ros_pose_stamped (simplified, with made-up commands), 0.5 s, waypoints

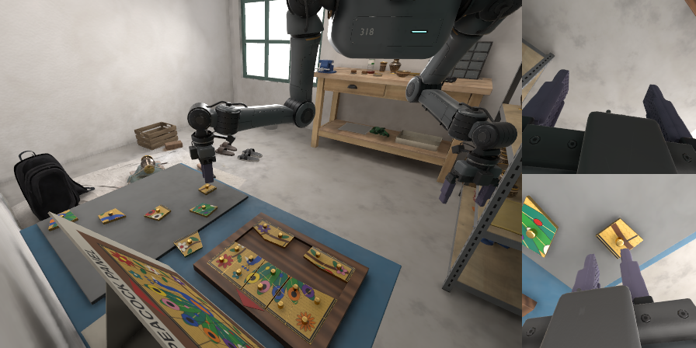R 208 -532 74, 0 0 -100, -86 -51 0, 29. L 200 276 52, 0 0 -100, 0 -100 0, 94. Base. Camera 902 -251 496, -86 -12 -49, -14 99 0
right_pose: {position: {x: 0.2082, y: -0.5320, z: 0.0742}, orientation: {x: -0.870, y: 0.493, z: 0.001, w: 0.001}}
right_gripper: {position: 0.0289}
left_pose: {position: {x: 0.1996, y: 0.2756, z: 0.0525}, orientation: {x: 1.000, y: 0.000, z: 0.000, w: 0.000}}
left_gripper: {position: 0.0940}
base: {forward: 0.0000, left: 0.0000, turn_left: 0.000}

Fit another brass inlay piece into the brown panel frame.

right_pose: {position: {x: 0.1982, y: -0.5460, z: 0.0705}, orientation: {x: -0.850, y: 0.527, z: 0.001, w: 0.001}}
left_pose: {position: {x: 0.1998, y: 0.2756, z: 0.0525}, orientation: {x: 1.000, y: 0.000, z: 0.000, w: 0.000}}
base: {forward: 0.0000, left: -0.0002, turn_left: 0.000}
